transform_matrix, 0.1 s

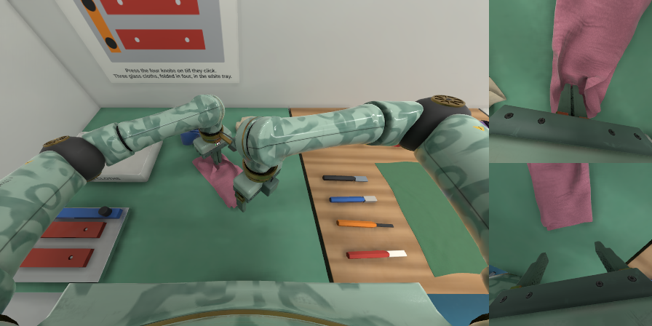R 351 -29 881, -2 1 -100, 71 -70 -2, 90. L 512 97 818, -2 2 -100, -65 76 3, 2. Base. Head 0 55. Camera 168 0 1290, 57 0 -82, 0 -100 0
right matrix: 0.703 0.711 -0.017 0.351 0.711 -0.703 0.012 -0.029 -0.003 -0.021 -1.000 0.881; gripper: 0.090
left matrix: -0.758 -0.652 -0.019 0.512 -0.652 0.758 0.017 0.097 0.004 0.025 -1.000 0.818; gripper: 0.002
base: 0.000 0.000 0.000
head: -0.001 0.960

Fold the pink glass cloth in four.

left matrix: -0.758 -0.652 -0.017 0.511 -0.652 0.758 0.017 0.097 0.002 0.024 -1.000 0.818; gripper: 0.006
head: -0.004 0.961
